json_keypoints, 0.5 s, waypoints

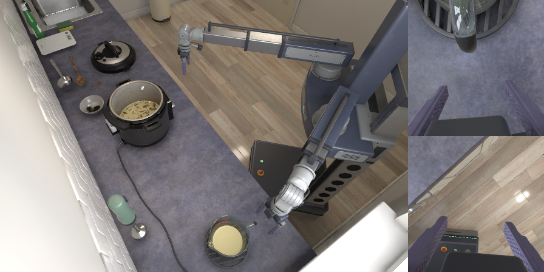R 793 -169 55, 0 0 -100, 0 -100 0, 80. L 275 628 60, 16 13 -98, 61 -79 0, 80. Camera 463 967 1118, 10 -54 -83, -98 -20 1
{"right": {"points": [792.7, -168.9, 175.3, 792.7, -119.0, 55.2, 792.7, -219.0, 55.4]}, "left": {"points": [255.7, 613.3, 177.5, 305.4, 588.8, 60.0, 244.8, 668.2, 60.2]}}

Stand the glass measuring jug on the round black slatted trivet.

{"done": true}
